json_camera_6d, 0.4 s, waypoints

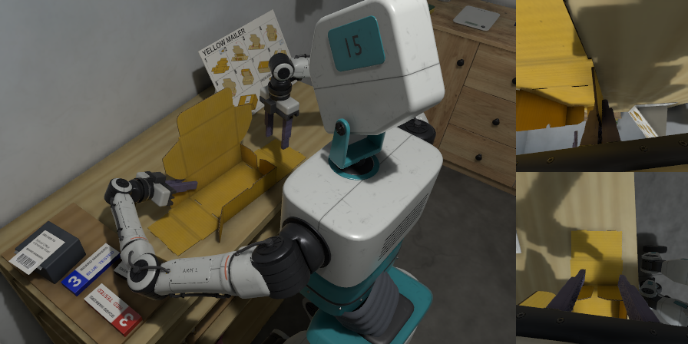R 61 -107 1402, -1 72 70, 62 55 -56, 67. L -204 38 1355, 63 -6 77, -72 -43 55, 3. Base. Camera 1025, 0 -71 -70
{"right": {"position": [0.061, -0.107, 1.402], "rotation": [0.783, -0.426, 0.453, 0.622, 0.552, -0.556], "gripper": 0.067}, "left": {"position": [-0.204, 0.038, 1.355], "rotation": [-0.297, 0.901, 0.315, -0.718, -0.428, 0.549], "gripper": 0.003}, "base": [0.000, 0.000, 0.000]}

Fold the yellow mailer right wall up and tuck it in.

{"right": {"position": [0.079, -0.110, 1.447], "rotation": [0.996, -0.032, 0.087, 0.085, 0.687, -0.722], "gripper": 0.066}, "left": {"position": [-0.204, 0.042, 1.359], "rotation": [-0.297, 0.902, 0.314, -0.718, -0.427, 0.549], "gripper": 0.000}, "base": [0.000, 0.000, 0.000]}
